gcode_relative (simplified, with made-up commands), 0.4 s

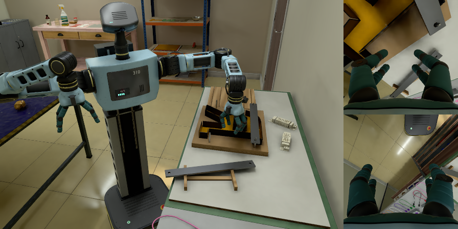R 337 -270 316, 0 0 -100, 0 100 0, 112, tips 19 -66 131, 19 66 131, -19 66 131, -19 -66 131. L 431 372 145, 0 1 -100, 97 23 0, 52, tips 19 34 131, 19 -34 131, -19 -34 131, -19 34 131. Base. Camera 1204 -296 794, -78 37 -50, 44 90 -3

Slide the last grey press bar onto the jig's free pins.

T1 G91 G1 X0.0 Y-0.3 Z-0.1
T2 G91 G1 X28.9 Y-85.4 Z-0.3 A-0.1 B0.0 C-15.9 S52.2
